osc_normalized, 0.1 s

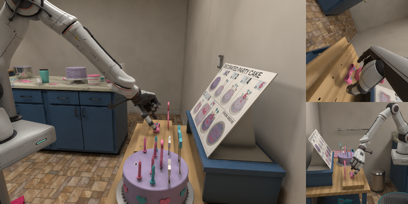R 551 465 949, 53 18 -83, -29 96 2, 71, tips 21 3 177, 21 130 178, 9 61 105, -14 58 94, -30 56 85. Camera 827 -350 1306, -32 91 -28, 94 33 2

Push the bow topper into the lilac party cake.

[0.000, 0.000, 0.000, 0.000, 0.000, 0.000, -0.04, 0.000, 0.000, 0.000, 0.000, 0.000, 0.000, 0.000, 0.000, 0.000, 0.000, 0.000, 0.000, 0.000, 0.000, 0.000]
